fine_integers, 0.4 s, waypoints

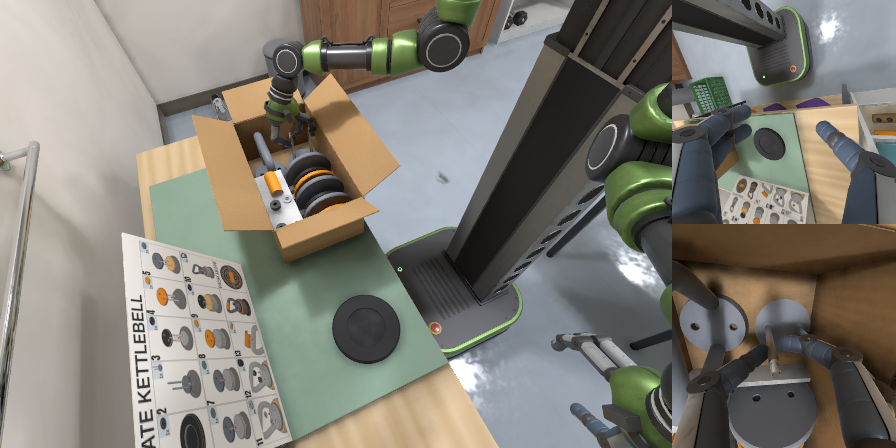R 425 -406 119, -17 -2 -99, -97 -16 17, 34, tips 0 -24 143, 12 3 139, -12 52 146. L 265 389 264, -15 -40 -90, 30 85 -43, 70, tips 0 44 145, 12 -43 147, -12 -43 147. Base. Camera 575 333 776, -18 -52 -83, -92 40 -5
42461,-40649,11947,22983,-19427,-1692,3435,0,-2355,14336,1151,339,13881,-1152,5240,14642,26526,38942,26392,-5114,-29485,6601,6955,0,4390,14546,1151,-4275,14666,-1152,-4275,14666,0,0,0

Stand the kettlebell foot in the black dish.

44686,-39434,28347,23862,-18281,-1583,1962,0,220,13231,1152,286,13853,-1151,1232,13992,26435,38951,26372,-5116,-29488,6606,6999,0,4402,14553,1151,-4307,14667,-1152,-4307,14667,4,10,5
